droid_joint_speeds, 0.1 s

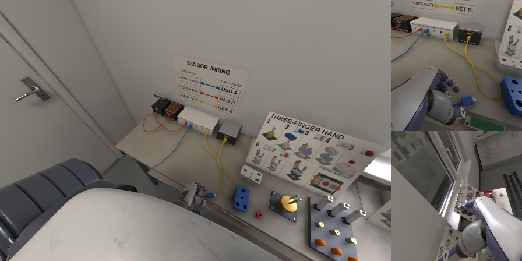R joints 11 147 17 141 -97 76 6, 430 -340 552, 86 -6 -50, -12 -99 -9, 96, tips 15 -12 123, 21 106 124, 4 106 125, -13 107 122, -28 104 102. L joints -27 34 -51 131 -47 -57 116, 272 60 50, 31 -56 -77, -87 -49 0, 17, tips 15 -24 124, 15 -70 125, 6 -43 74, -10 -40 66, -21 -39 59. Torso joints 759. Base. Head 25 50. Camera 119 33 686, 58 27 -77, 43 -90 0

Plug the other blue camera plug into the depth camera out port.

[-0.01, 0.00, 0.00, 0.01, 0.00, 0.00, 0.02, 0.00, 0.000, 0.000, 0.000, 0.000, 0.000, 0.000, 0.000, 0.000, 0.000, 0.000, 0.000, 0.000, 0.000, 0.000, 0.000, 0.15, -0.13, -0.04, -0.34, -0.03, 0.12, 0.12, 0.82, 0.000, 0.000, 0.000, 0.000, 0.000, 0.000, 0.000, 0.000, 0.000, 0.000, 0.000, 0.000, 0.000, 0.000, 0.000, 0.005, 0.000, 0.000, 0.00, 0.00, 0.00]
